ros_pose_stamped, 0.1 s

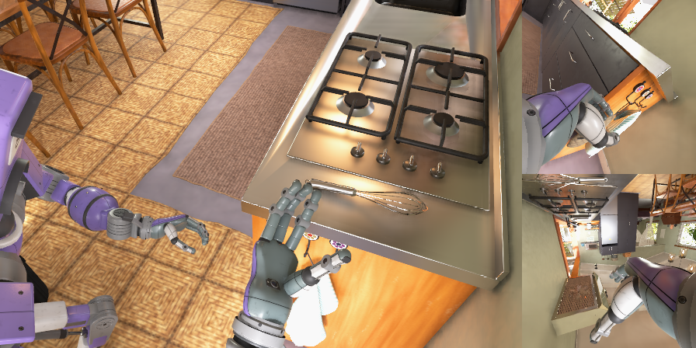R 594 -338 1258, 66 4 75, 21 95 -24, 96, tips 15 -12 123, 21 106 124, 4 106 125, -13 107 122. L 480 36 742, 44 -87 -22, -88 -47 7, 35, tips 15 -22 124, 21 -72 125, 4 -72 126, -12 -72 122. Camera 413 -562 1650, 27 62 -74, 92 -40 0
right_pose: {position: {x: 0.5942, y: -0.3384, z: 1.2581}, orientation: {x: -0.076, y: 0.343, z: -0.140, w: 0.926}}
right_gripper: {position: 0.0960}
right_thumb: {thumb_x: 0.0150, thumb_y: -0.0121, thumb_z: 0.1230}
right_index: {index_x: 0.0211, index_y: 0.1057, index_z: 0.1242}
right_middle: {middle_x: 0.0040, middle_y: 0.1064, middle_z: 0.1253}
right_ring: {ring_x: -0.0125, ring_y: 0.1068, ring_z: 0.1216}
left_pose: {position: {x: 0.4803, y: 0.0359, z: 0.7421}, orientation: {x: 0.680, y: -0.384, z: 0.521, w: 0.345}}
left_gripper: {position: 0.0348}
left_thumb: {thumb_x: 0.0149, thumb_y: -0.0222, thumb_z: 0.1245}
left_index: {index_x: 0.0209, index_y: -0.0719, index_z: 0.1249}
left_middle: {middle_x: 0.0036, middle_y: -0.0722, middle_z: 0.1258}
left_ring: {ring_x: -0.0124, ring_y: -0.0721, ring_z: 0.1215}

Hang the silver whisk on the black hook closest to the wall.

right_pose: {position: {x: 0.6639, y: -0.3374, z: 1.2342}, orientation: {x: 0.096, y: 0.451, z: -0.006, w: 0.887}}
right_thumb: {thumb_x: 0.0149, thumb_y: -0.0120, thumb_z: 0.1231}
right_index: {index_x: 0.0211, index_y: 0.1056, index_z: 0.1243}
right_middle: {middle_x: 0.0039, middle_y: 0.1063, middle_z: 0.1253}
right_ring: {ring_x: -0.0126, ring_y: 0.1067, ring_z: 0.1216}
left_pose: {position: {x: 0.4804, y: 0.0365, z: 0.7418}, orientation: {x: 0.679, y: -0.384, z: 0.521, w: 0.345}}
left_gripper: {position: 0.0350}
left_thumb: {thumb_x: 0.0148, thumb_y: -0.0224, thumb_z: 0.1245}
left_index: {index_x: 0.0209, index_y: -0.0717, index_z: 0.1249}
left_middle: {middle_x: 0.0036, middle_y: -0.0720, middle_z: 0.1257}
left_ring: {ring_x: -0.0130, ring_y: -0.0723, ring_z: 0.1217}
